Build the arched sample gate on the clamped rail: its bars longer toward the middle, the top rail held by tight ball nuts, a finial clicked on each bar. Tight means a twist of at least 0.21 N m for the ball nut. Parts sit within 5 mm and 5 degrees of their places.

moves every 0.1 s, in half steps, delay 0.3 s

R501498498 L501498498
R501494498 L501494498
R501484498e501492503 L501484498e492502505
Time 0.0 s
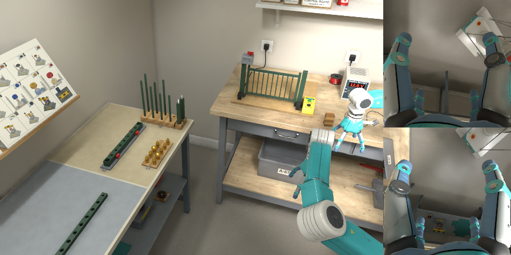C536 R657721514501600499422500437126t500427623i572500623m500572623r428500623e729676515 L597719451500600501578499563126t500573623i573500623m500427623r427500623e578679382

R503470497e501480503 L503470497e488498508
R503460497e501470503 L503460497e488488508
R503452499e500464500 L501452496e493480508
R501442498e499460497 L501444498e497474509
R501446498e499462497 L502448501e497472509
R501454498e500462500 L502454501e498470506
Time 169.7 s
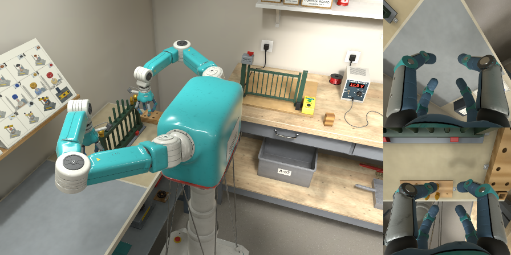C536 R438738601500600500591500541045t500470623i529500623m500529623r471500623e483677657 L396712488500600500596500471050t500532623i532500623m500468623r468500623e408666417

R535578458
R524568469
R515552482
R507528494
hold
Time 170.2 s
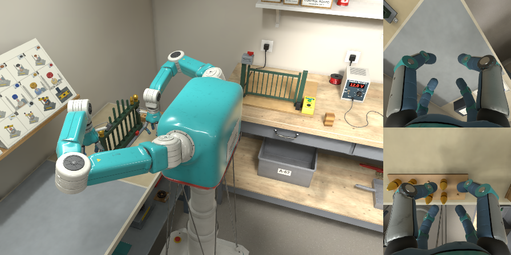C536 R448761588500600500591500541045t500470623i529500623m500529623r471500623e477691653 L396712488500600500596500471050t500532623i532500623m500468623r468500623e409666417

hold
hold
hold
R502508501t500503500i496500500m500496500r504500500
R502522501t500504500i495500500r505500500
R502534501t500504500i495500500m500496500r505500500
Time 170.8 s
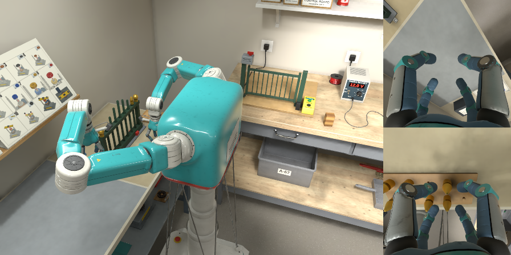C536 R450768586500600500591500541045t500470623i529500623m500529623r471500623e476697651 L396712488500600500596500471050t500532623i532500623m500468623r468500623e409666417

R502538501t500504500i495500500m500496500r505500500
R502532501t500504500i495500500m500496500r505500500
R501520498t500504500i495500500m500496500r505500500
R501508498t500504500i495500500m500495500r506500500
Rt500504500i495500500m500495500r506500500
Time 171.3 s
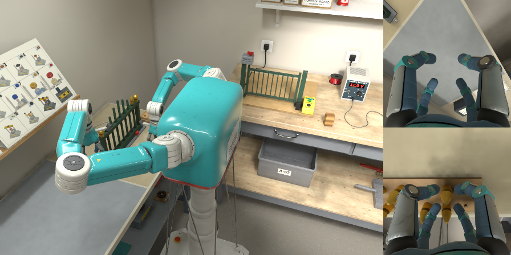C536 R450776586500600500591500541035t500476623i524500623m500524623r476500623e477701650 L396712488500600500596500471050t500532623i532500623m500468623r468500623e409666417

R502498501t500504500i495500500m500495500r506500500
Rt500504500i495500500m500495500r506500500
Rt500504500i495500500m500495500r506500500
Rt500504501i495500500m500495500r506500500
Rt500501500i499500499m500495500r501500499
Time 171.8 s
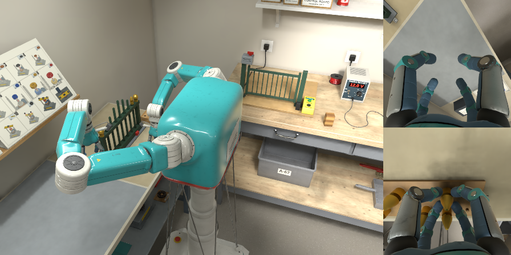C536 R450778586500600500591500541023t500482623i517500623m500518623r484500624e477703650 L396712488500600500596500471050t500532623i532500623m500468623r468500623e409666417

R502494501t500499500m500495500
R502476501t500503499i495500498m500498499r505500498
R501452498t500512495i484500493m500488493r517500492e496466505
R501434498t500520489i474500484m500477484r527500483
R497426497t500523485i468500477m500471478r532500476
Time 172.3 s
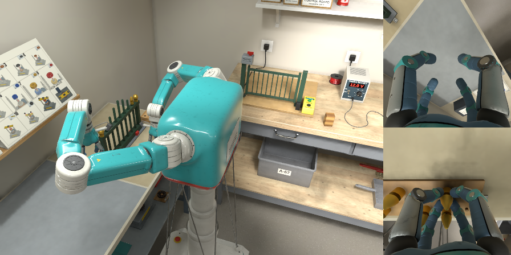C536 R450777587500600500591500541016t500483624i515500623m500513624r486500624e477703650 L396712488500600500596500471050t500532623i532500623m500468623r468500623e409666417

R481416489
R462406475m500473479
R445408465r530500477
R435416461
R432420460
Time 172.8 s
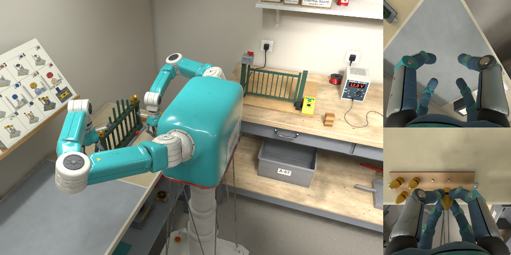C536 R447758585500600500591500541011t500486623i513500623m500511622r489500623e475692651 L396712488500600500596500471050t500532623i532500623m500468623r468500623e409666417

R430422459
R428422458
R426422458
R420430462
R413442465
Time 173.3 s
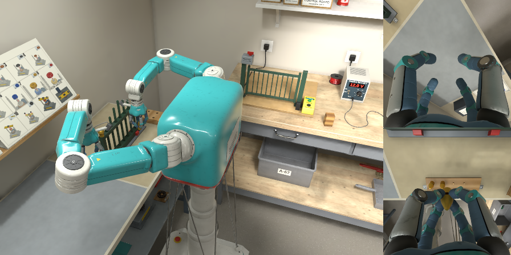C536 R428737574500600500591500541011t500486623i513500623m500511622r489500623e463680640 L396712488500600500596500471050t500532623i532500623m500468623r468500623e408665417

R404460471
R400476476
R412490484i469499478r530499478
R433498492
R465500498
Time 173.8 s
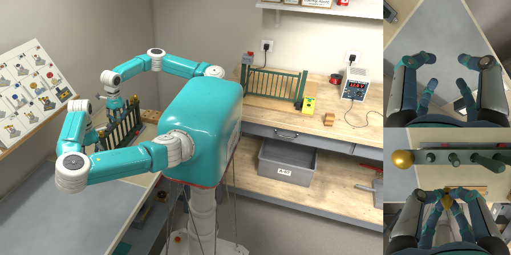C536 R404722565501600500591499541011t500486623i513500623m500511622r489500623e452672622 L396712488500600500596500471050t500532623i532500623m500468623r468500623e408665417

hold
hold
hold
R502512501t500526481i465499471m500468472r535499471
R502526501t500535468i456499449m500459451r544499449
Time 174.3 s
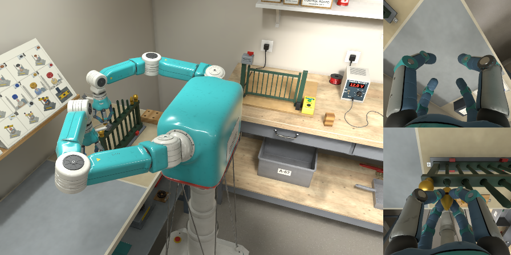C536 R392722563500600500591500541011t500486623i513500623m500511622r489500623e447672610 L396712488500600500596500471050t500532623i532500623m500468623r468500623e409665417

R502530501t500537463i454500442m500458444r545500442
R502528501m500458443r545500441
R503528499
R503526499
R501524498
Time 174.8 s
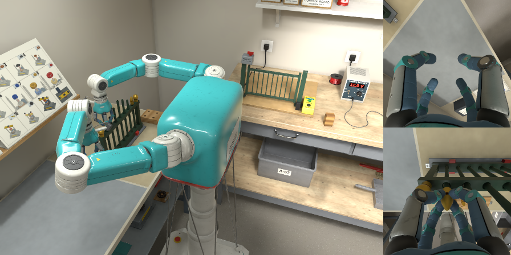C536 R392728564500600500591500541009t500487622i513500622m500510622r490500622e447674611 L396712488500600500596500471050t500532623i532500623m500468623r468500623e409666417

R502526501
R501522503i455500442m500458444r544500440
R500516504
R499508502
R501504503
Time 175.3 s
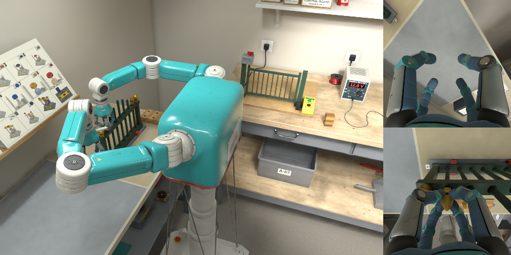C536 R393731563499600500591501541009t500487622i513500622m500510621r490500622e447677611 L397711488500600500596500471050t500532623i532500623m500468623r468500623e409665417

R502502501
hold
R502502501
hold
Rt500530475i459500460m500462461r540500458
R502500501t500512493i482500490m500483490r518500489
Rt500499500i500500501m500501500r499500500
R502498501t500498500i502500500m500502500r498500500
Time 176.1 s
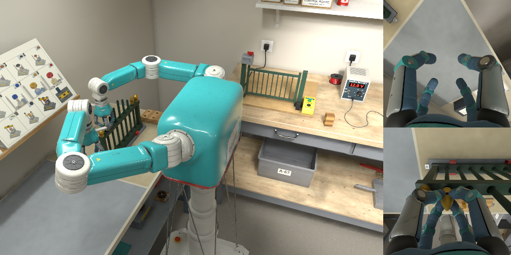C536 R392731563500600500591500541009t500487622i513500622m500510621r490500622e447677611 L396712488500600500596500471050t500532623i532500623m500468623r468500623e409666417

R502494501t500498500i503500500m500503500r497500500
R502474501t500497499i503500499m500503499r497500499
R504452500t500487500i512500500m500515500r484500500
R513446499t500483500i514500500m500516501r483500500
R529456498t500489500i511500500r487500500
